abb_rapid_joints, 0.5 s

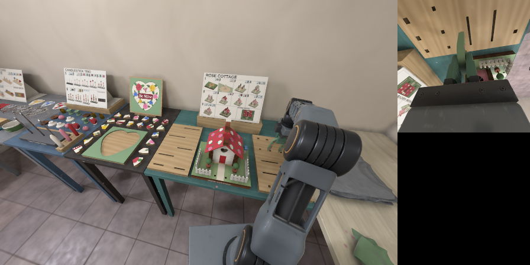R joints 32 26 84 0 70 73, 486 -265 160, 1 -1 -100, -97 26 -1, 13. Torso joints 414. Base. Camera 24 163 630, 75 -3 -66, -4 -100 0
MoveAbsJ [31.8,25.7,83.5,-0.3,69.8,73.5], vmax, fine, tool0;
g_MoveTo 12.8;
Set_torso [414.2];
Set_base [0.0,0.0,0.0];

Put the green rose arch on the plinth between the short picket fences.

MoveAbsJ [19.7,6.4,100.2,-0.2,72.9,85.6], vmax, fine, tool0;
g_MoveTo 7.7;
